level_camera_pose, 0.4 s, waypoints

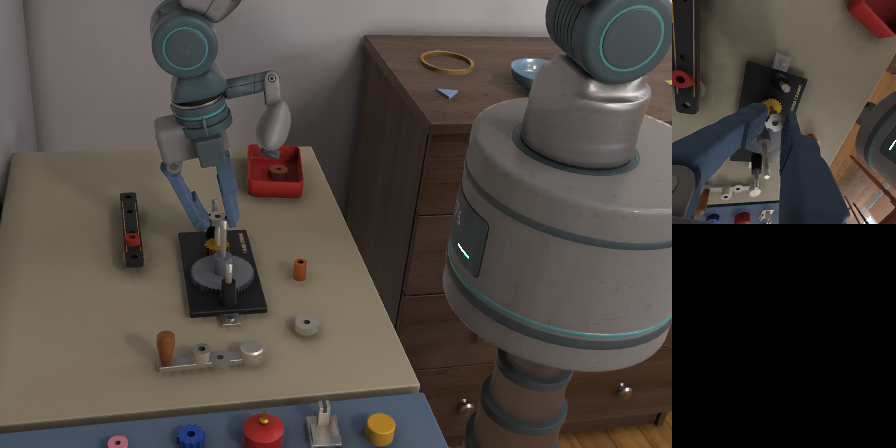R -88 584 948, 22 97 5, 95 -22 23, 22. Base. Camera 652, 5 52 85, 100 -10 0
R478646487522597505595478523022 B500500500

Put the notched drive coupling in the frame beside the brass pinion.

R478648487521598505595479523017
